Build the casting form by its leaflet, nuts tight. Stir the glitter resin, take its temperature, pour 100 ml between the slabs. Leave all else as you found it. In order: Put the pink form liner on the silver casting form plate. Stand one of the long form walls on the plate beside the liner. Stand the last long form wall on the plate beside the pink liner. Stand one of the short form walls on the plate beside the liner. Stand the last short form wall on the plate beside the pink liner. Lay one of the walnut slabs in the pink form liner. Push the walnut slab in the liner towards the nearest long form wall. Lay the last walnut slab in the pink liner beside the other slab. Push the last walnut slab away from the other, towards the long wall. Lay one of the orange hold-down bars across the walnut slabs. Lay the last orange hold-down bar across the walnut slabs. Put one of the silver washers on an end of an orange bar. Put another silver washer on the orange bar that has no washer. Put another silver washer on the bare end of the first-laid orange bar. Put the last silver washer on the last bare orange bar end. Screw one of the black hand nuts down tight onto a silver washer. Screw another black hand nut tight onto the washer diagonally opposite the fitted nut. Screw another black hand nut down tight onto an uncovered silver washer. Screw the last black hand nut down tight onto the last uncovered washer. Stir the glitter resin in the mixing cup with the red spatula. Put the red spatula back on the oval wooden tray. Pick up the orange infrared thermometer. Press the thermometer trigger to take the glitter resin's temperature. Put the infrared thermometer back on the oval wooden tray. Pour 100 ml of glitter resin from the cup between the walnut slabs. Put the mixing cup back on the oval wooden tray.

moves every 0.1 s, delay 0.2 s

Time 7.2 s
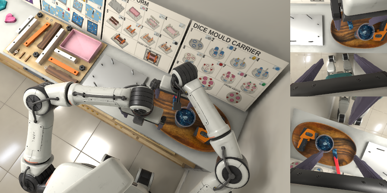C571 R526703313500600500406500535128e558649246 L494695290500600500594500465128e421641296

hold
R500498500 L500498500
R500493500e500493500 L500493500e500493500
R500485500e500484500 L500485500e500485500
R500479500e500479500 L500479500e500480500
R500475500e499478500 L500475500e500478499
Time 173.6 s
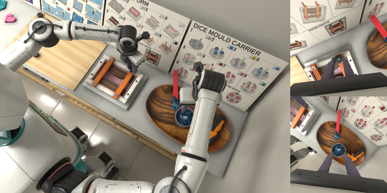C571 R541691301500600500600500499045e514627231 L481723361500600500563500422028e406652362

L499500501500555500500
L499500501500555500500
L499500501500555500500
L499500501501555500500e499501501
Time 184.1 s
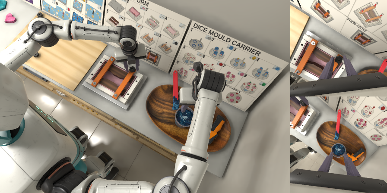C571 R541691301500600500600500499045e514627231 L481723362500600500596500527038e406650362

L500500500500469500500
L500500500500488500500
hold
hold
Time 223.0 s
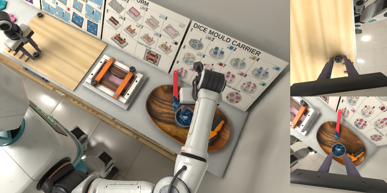C571 R541691301500600500600500499045e514627231 L349737391500600500452500412042e286660351

L500500500500500500470
hold
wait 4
L500490500
Re500499500 L500478500e499504498
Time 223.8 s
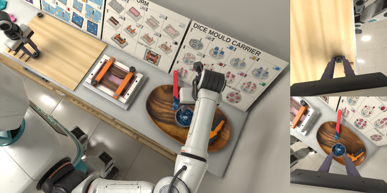C571 R541691301500600500600500499045e514627231 L349737391500600500452500412030e286660351

L501467499
L504460498500498500500
L517464491499489500500
L532473483499479500500
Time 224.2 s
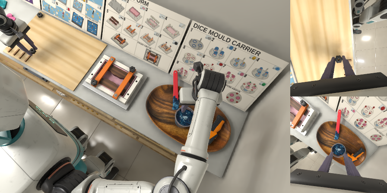C571 R541691301500600500600500499045e514627231 L350726390500600501453501412030e286661350

L544486476499471501500
L551496472499467500500
L554500471500465499500
L554500470500464499500e543489535
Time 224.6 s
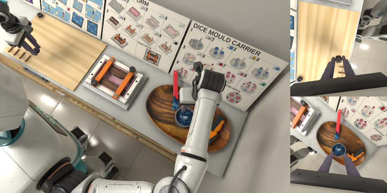C571 R541691301500600500600500499045e514627231 L364716382499600501485500401030e292659359

L554500470499463499500
L554500471499463499500
L554501470499464499500
L554501471499464499500
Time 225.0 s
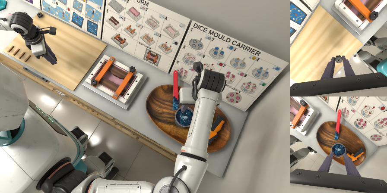C571 R541691301500600500600500499045e514627231 L388716369499600501539501408030e311655374

L555500471500464498500e563488515
L555500471500464498500e563488509
L554500471500463499500e564490503
L554501470499463499500e563492497
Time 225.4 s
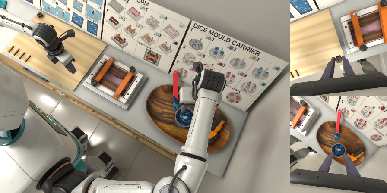C571 R541691301500600500600500499045e514627231 L411716356499600501581501441030e339650384

L555501470499464498500
L555500471500464499500
L555500471500464499500
L555501472500464498500
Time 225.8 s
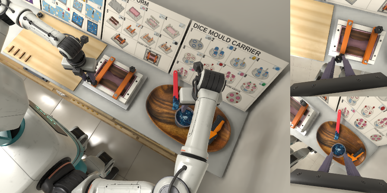C571 R541691301500600500600500499045e514627231 L434716343499600500600501492030e367646383

L552502473500465498500e548496474
L546504476500469499500e542497473
L529506486500481498500
L512509496500493498500
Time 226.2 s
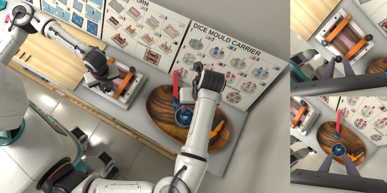C571 R541691301500600500600500499045e514627231 L456716331498600500590501543030e392645372

hold
L500502501
hold
hold
